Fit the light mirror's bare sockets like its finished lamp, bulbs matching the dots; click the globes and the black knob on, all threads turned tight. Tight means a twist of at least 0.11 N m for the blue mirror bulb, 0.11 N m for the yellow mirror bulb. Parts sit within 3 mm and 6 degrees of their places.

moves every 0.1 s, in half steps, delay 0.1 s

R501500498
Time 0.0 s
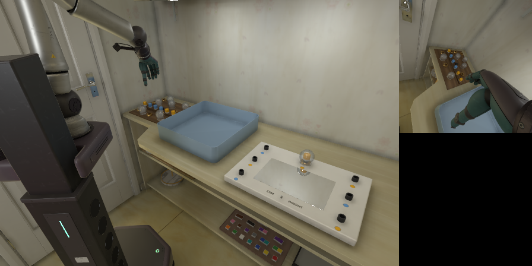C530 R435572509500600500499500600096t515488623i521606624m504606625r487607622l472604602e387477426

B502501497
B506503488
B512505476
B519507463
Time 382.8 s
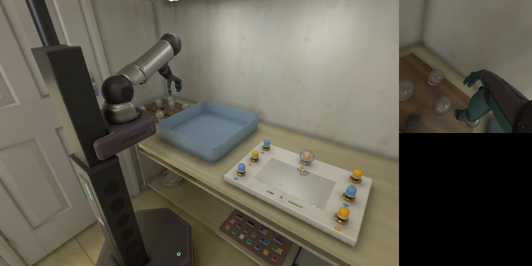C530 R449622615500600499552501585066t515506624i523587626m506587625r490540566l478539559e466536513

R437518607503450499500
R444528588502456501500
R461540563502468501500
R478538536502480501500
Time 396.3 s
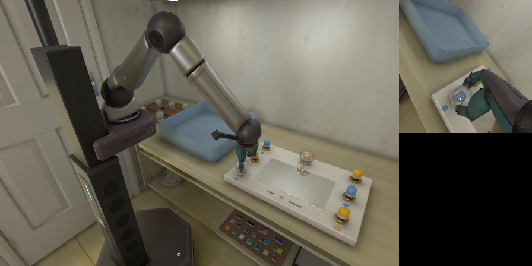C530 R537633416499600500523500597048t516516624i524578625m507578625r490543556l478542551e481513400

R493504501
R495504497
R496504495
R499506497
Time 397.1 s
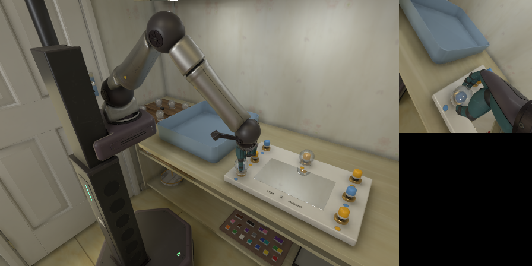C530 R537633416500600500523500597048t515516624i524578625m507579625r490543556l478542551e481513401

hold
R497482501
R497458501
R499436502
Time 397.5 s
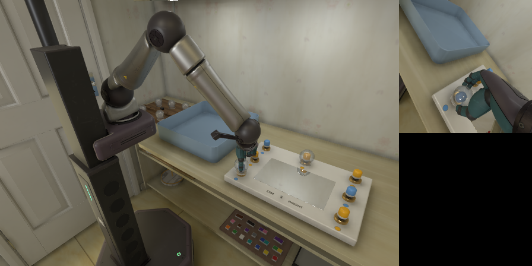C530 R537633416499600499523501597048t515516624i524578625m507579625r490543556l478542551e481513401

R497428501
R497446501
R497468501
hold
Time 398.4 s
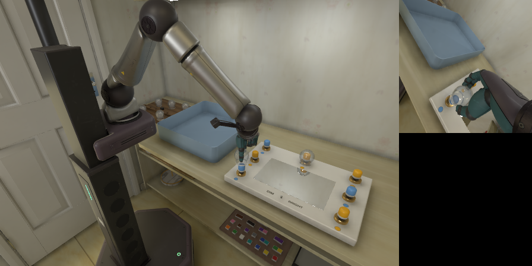C530 R537622416499600500523500597048t515516624i524578625m507579625r490543556l478542551e476506404

R500548500
R499560502
R497548501
R497528501
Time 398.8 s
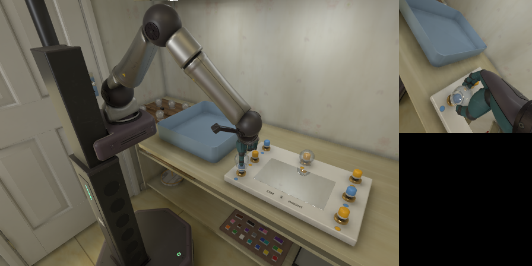C530 R537628416499600500523500597048t515516624i524578625m507579625r490543556l478542551e479510402

R497510501499500497500
hold
hold
hold
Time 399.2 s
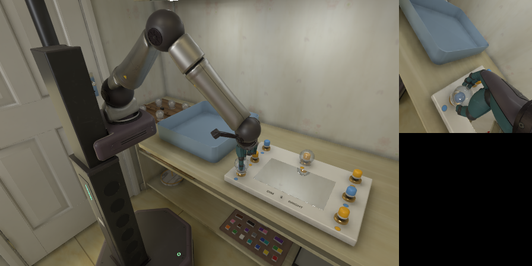C530 R537632416500600500523500597048t515516624i524578625m507579625r490543556l478542551e480512400

R499504502
R500508500
R500512500
R498514499
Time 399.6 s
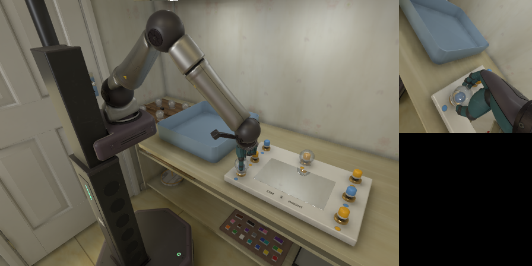C530 R537632416500600500523500597048t515516624i524578625m507579625r490543556l478542551e480512400

R497510501
hold
hold
R496504500
R496500500
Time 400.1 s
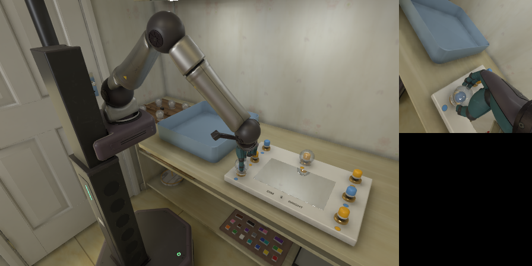C530 R537633416500600500523500597048t515516624i524578625m507579625r490543556l478542551e481513400

R494500499
R492502498
R495502497
R499502497
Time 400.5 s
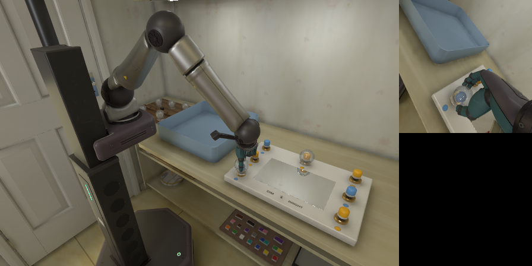C530 R537633416500600500523500597048t515516624i524578625m507579625r490543556l478542551e480513400

R503502499
R504500502
R502498505
R499498506t504532492m499484496
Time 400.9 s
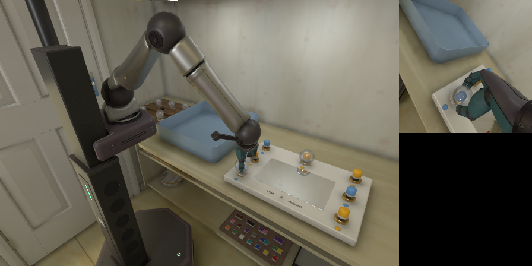C530 R537633415500600500523500597048t515516624i524578625m507579625r490543556l478542551e481513400

R497498505
R495500504
R494500503
R493500501
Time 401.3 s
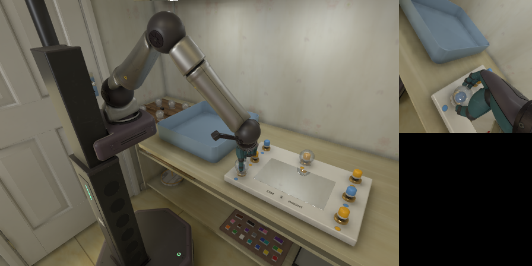C530 R537633416500600500523500597048t516516624i523578625m506578625r490543556l478542551e481513400

R494498499
R495500497
R499502497
R500504500t502532491m500485496
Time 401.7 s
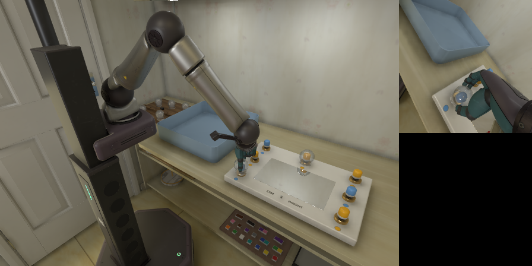C530 R536634416500600500523500597048t516516624i523578625m506578625r490543556l478542551e480513400

hold
hold
R500500500
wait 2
Rt501532492
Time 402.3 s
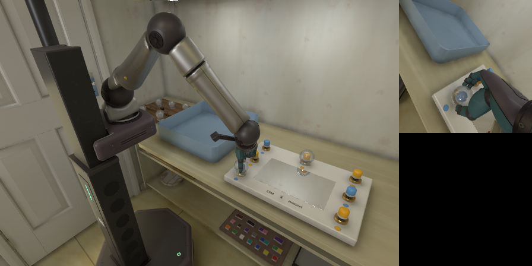C530 R537634416500600500523500597047t516516624i523578625m506578625r490543556l478542551e481514400

Rt501537489i498480496m500482495
R500504500t502541486i498478495m500480493
R500510500t503542485
R500518500
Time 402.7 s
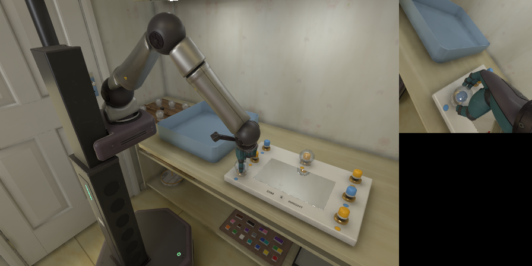C530 R537635416500600500523500597047t515516624i524578625m506578625r490543556l478542551e481514400

R499522502i498478495
R499526502
R499530502
R499530502
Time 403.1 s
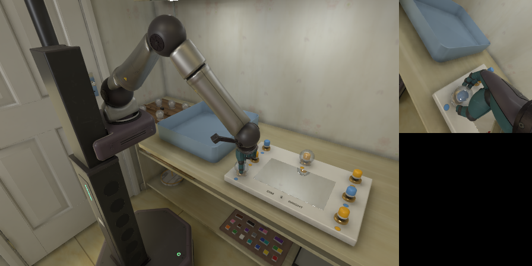C530 R537636415501600500523500597047t515515624i524578625m506578625r490543556l478542551e482515399

hold
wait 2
R500518500
R500508500
R500502500
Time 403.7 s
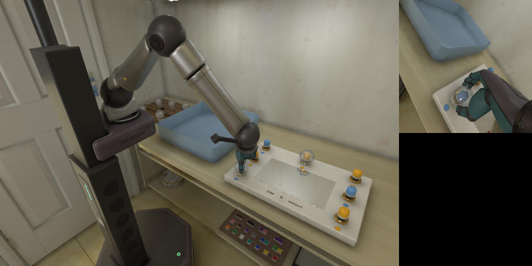C530 R537636416501600500523500597047t515515624i524577625m506577624r490543556l478542551e482515399

R500498500
R500494500
R500494500
hold
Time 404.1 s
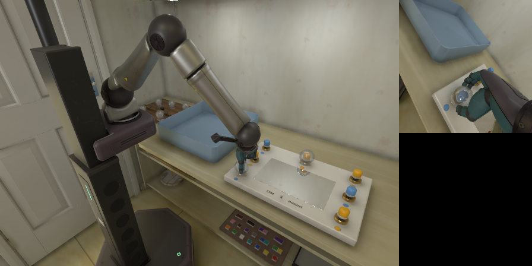C530 R537636416500600500523500597047t515515624i524577625m506577625r490543556l478542551e481515399

R499494502
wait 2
R499494502500500500500t503533492i498484497m499485496
Rt501512499i499495500m500495499
Rt500499500i500501500m500501500
R500490500t500497500i500503500m500503500
R498470499t500496500i500505500m500505500
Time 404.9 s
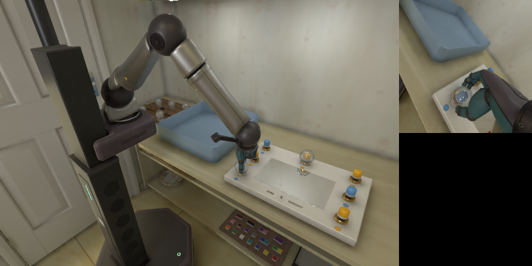C530 R537635416500600500523500597051t515513624i524579625m506579625r490543556l478542551e481515399

R496450503t500489499i500511500m500510500r500498504l500499504
R491434513t500493500i500507500m500506500l500499503
R480430532t500497500i500503500m500503500r500498507l501498505e469444535
R461440563r500500504l500500503
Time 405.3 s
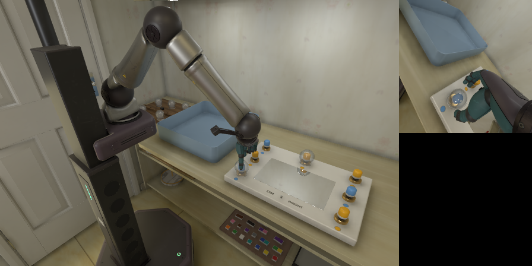C530 R537627417500600500523500597068t515504624i524588625m506587625r490541559l478540554e479510401

R443454594t500501500r500500504l500500503
R431472617t500501500l500500502
R423482627500498500500r500500502
R420492632r500500502l501500501
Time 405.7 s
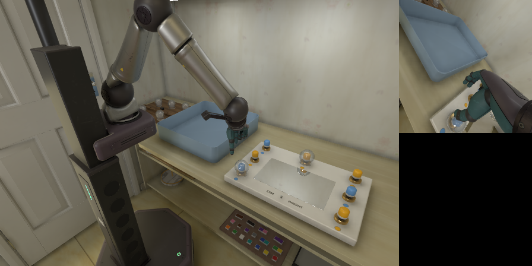C530 R527620434500600500523500597067t515506624i524587626m506587625r490541564l478540558e471498410

R419496634l501500501
R419498634500498500500r500499501
R419498634l500499501
R419498631500496500500
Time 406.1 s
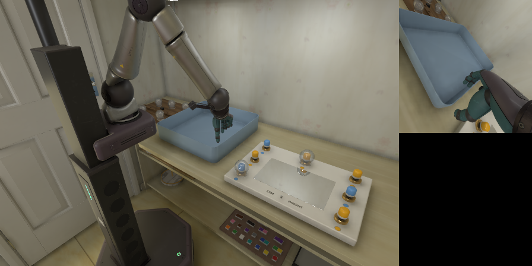C530 R516620453500600500522500598066t515506624i524587626m506587625r490540566l479540559e468494414

R418500633
R420500632e504492530
R420500632502498501500e512498527
R420498632
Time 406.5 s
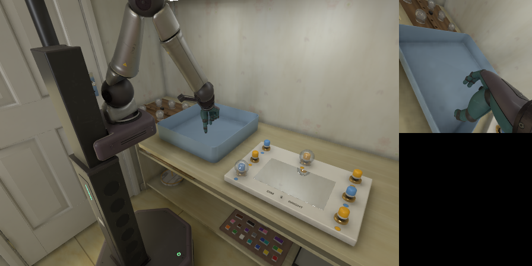C530 R503620477500600499520501598066t515506624i524587626m506587625r490540566l478539559e468491421

R419500631502498501500
R418500633500498500500
R419500631
R420498632500498500500
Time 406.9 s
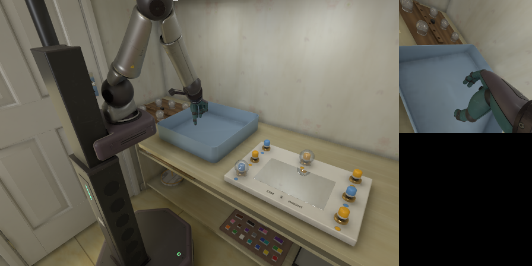C530 R492620495500600499519501598066t515506624i524587626m506587625r490540566l478539559e472494422

R420496632e605600505
R422494633503498499500e599596543
R422496633503498499500e589586579
R422496633e573570609
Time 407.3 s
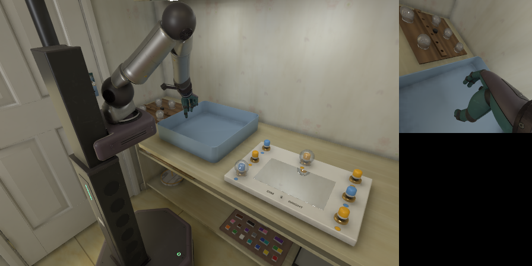C530 R479620517500600499518501598066t515506624i524587626m506587625r490540566l478539559e487508423

R420498632501498498500e554558630
R419498634e536550641
R418498633500498500500e519542648
R419498631502498501500e503538648
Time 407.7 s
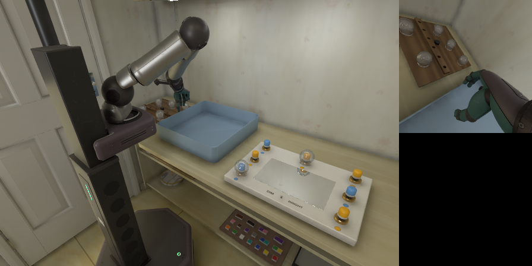C530 R466620541500600499517501599066t515506624i524587626m506587625r490540566l478539559e498520448

R419498631e490534647
R420500632e478534643
R420500632501498498500e468536640
R420498632501496498500e458536634
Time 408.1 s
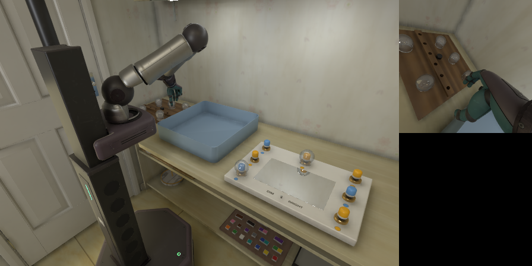C530 R455620560500600500516501599066t515506624i524587626m506587625r490540566l478539559e497524465

R419498631e452538629
R421498630e444540622
R421498630502498501500e437542618
R421498630e429544612
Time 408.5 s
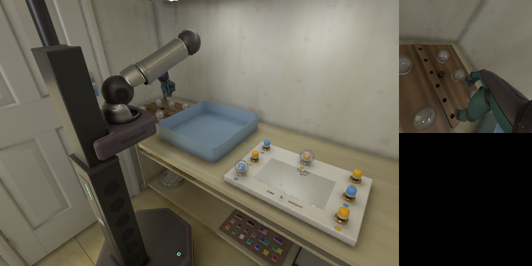C530 R441620584500600499514501599066t515506624i524587626m506587625r490540566l478539559e487531491

R421500630502498501500e422548608
R421504630e415554604
R422508628e409560598
R424520625503498499500
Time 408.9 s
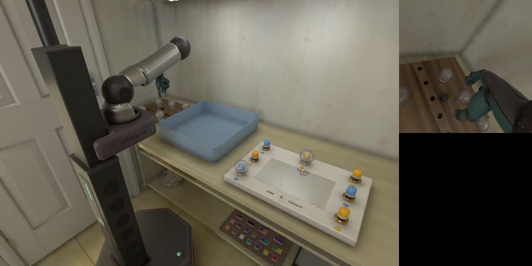C530 R430620603500600499514501599066t515506624i524587626m506587625r490540566l478539559e478537504

R430534614
R448546586
R467552555
R486538526
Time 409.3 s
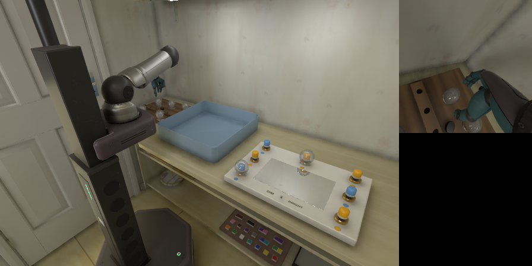C530 R419627621500600499513501599066t515506624i524587626m506587625r490540566l478539559e461550520

R494522511
hold
R500502500500498500500
R501498498
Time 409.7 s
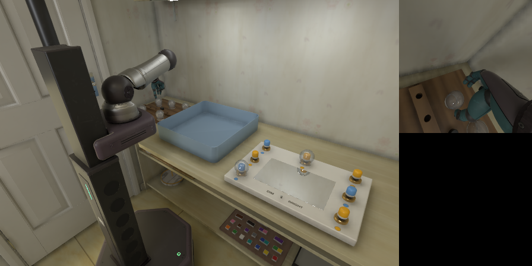C530 R418630623500600500513500599066t515506624i524587626m506587625r490540566l478539559e459552521

hold
hold
R500526496
R500552496
R500564496
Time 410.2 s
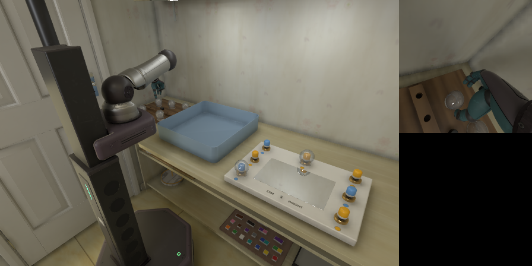C530 R418632623500600500512500599066t515506624i524587626m506587625r490540566l478539559e459554521

R500558496
R500536496
hold
hold
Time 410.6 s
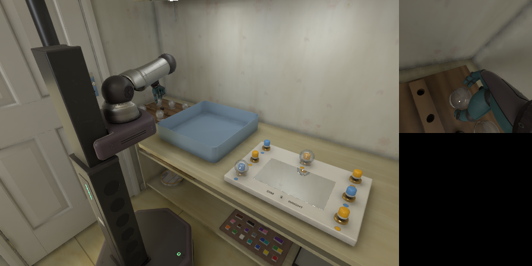C530 R418640623500600500512500599066t515506624i524587626m506587625r490540566l478539559e458557522

hold
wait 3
R502498496
R503496495
hold
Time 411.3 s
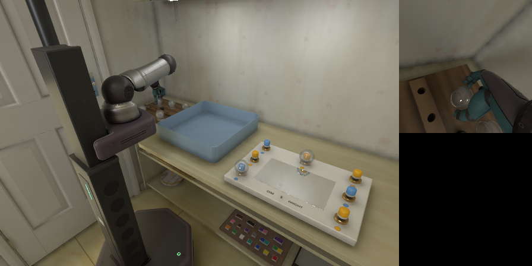C530 R418641622500600500512500599066t515506624i524587626m506587625r490540566l478539559e458558522

hold
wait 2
Rt500506500i500495500m500495500
hold
R499498497t500506500i500496500m500495500
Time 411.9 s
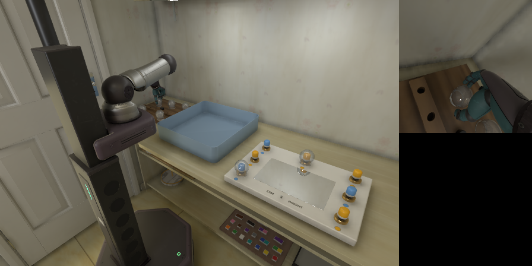C530 R418641622500600500512500599064t515507624i524586626m506586625r490540566l478539559e459557522

Rt500505500i500495500m500495500
Rt500505500i500495500m500495500
Ri500495500m500495500
Rt500505500i499498500m500498500
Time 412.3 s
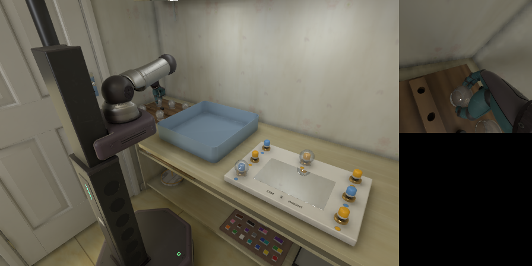C530 R418641622500600500512500599051t515513624i524579626m506579625r490540566l478539559e459557522

Rt501518498i499493499m500493498r500500498l501501498
Rt502530494i499487498m500488497r500500497
Rt502532492i499485497m500486496r500500497l501500497
Rt502532492i498483497m500483496r500500497l500500498
Rr500500497l500500498e483478506
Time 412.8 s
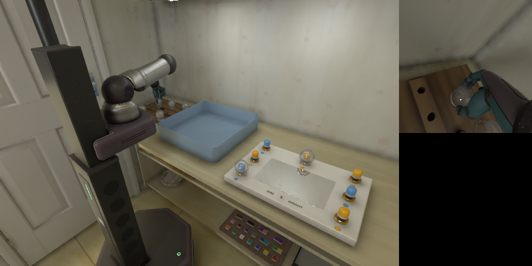C530 R418641622500600500512500599048t515516624i524579625m506579625r490540563l479539557e459557522

Rt503532492m499483495r500500497l500500498e474460506
Rr500500497l501501498e463450509
Re458450509
Rr500501497l500501498e458452506
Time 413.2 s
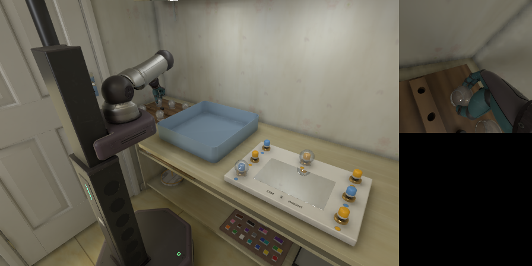C530 R418641622500600500512500599048t515516624i523578625m505578625r490540560l479540554e456552523

Re463462505
hold
R502488496r499501499l500501499
R501472498
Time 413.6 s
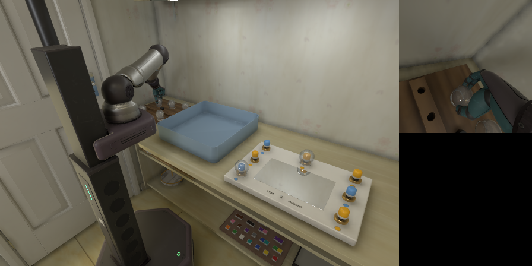C530 R418641622500600500512500599048t515516624i523578625m505578625r490541557l479541552e450546524

R504444493
R510412485500502500500r500502499l500500499
R523392467
R540388444500502500500
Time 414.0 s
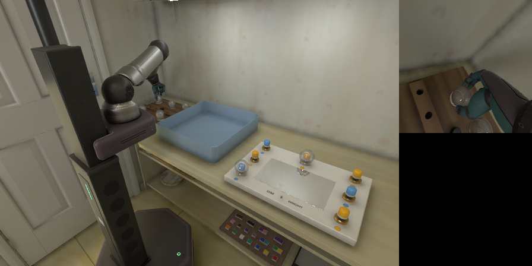C530 R420630620500600500513500599048t515515624i523578625m505578625r490543556l478542551e452537520

R555398421
R570420402500502500500
R580444389e556404412
R586466381500502500500
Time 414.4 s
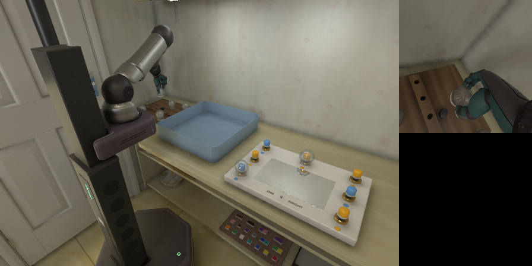C530 R430616607500600500514500599048t515515624i523578625m505578625r490543556l478542551e461521508

R588482377
R590492374t501532491
R590496374497502501500
R590498374
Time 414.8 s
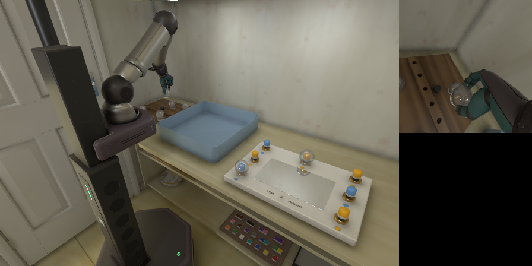C530 R444614588500600501514499599048t515516624i523578625m505578625r490543556l478542551e468509493

R590500374
R590500374500502500500e530456405
R588500373e526460403
R588500373500502500500e522464402
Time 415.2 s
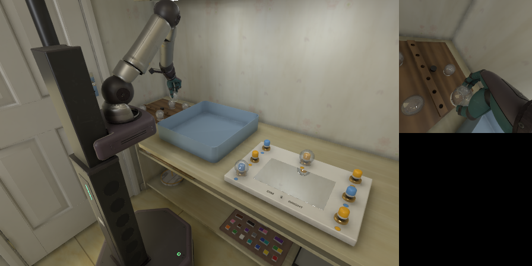C530 R457614571500600500515500599048t514516624i523578625m505578625r490543556l478542551e472503482

R588500373e515466403
R587500375
R587500375498502499500
R589500376
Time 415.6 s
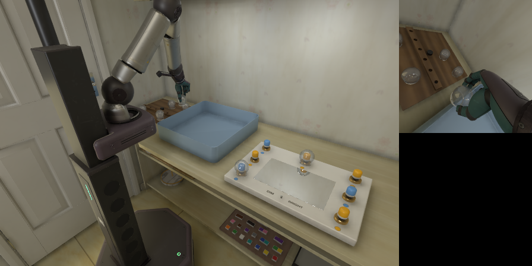C530 R471614551500600501516499599048t514516624i523578625m505578625r490543556l478542551e475497466

R587500375499504502500
R587500375
R587500375e474474444
R587502375e473478453
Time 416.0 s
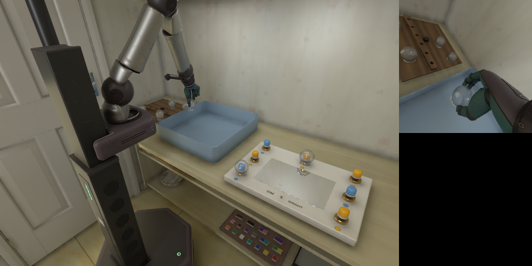C530 R487614529500600500518500598048t514516624i523578625m505578625r490543556l478542551e472491450

R587500375498502499500e478484458
R589500376e483488461
R589500376e491494463
R589500376500502500500e499498465
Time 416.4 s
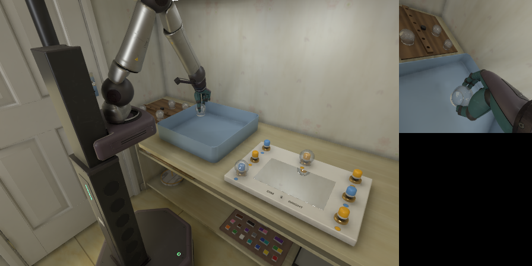C530 R502614509500600500518500598048t514516624i523578625m505578625r490543556l478542551e469489443

R587500375
R587498375500502500500
R587500375
R589498376
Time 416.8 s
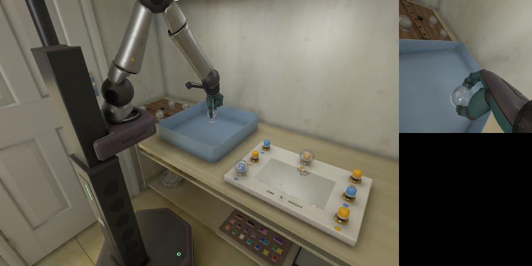C530 R514614492500600500519500598048t514516624i523578625m505578625r490543556l478542551e470489439

R589500376500502500500
R589500376
R587500375
R587500375498502499500
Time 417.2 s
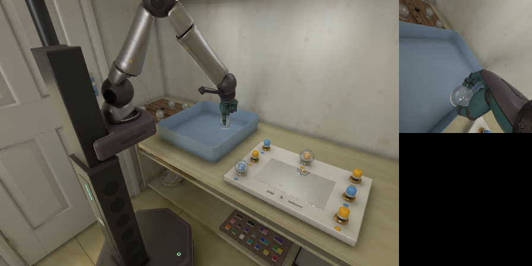C530 R530614470500600501520499598048t514516624i523578625m505578625r490543556l478542551e475494431

R587500376
R588502377498502499500
R586508378e544550465
R585516380500502500500
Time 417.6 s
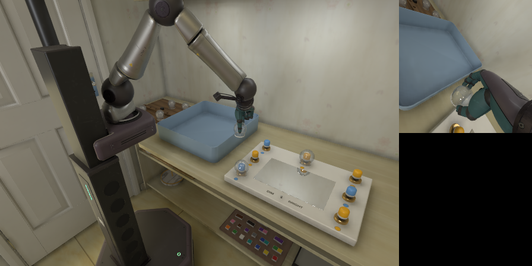C530 R545614451500600500521500598048t514516624i523578625m505578625r490543556l478542551e481500425

R572526398500502500500
R551538425
R530536455
R513524477
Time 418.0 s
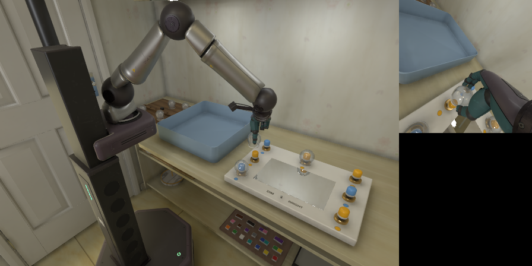C530 R554620437500600500522500598048t514516624i523578625m505578625r490543556l478542551e488509420

hold
hold
hold
R497500501
hold
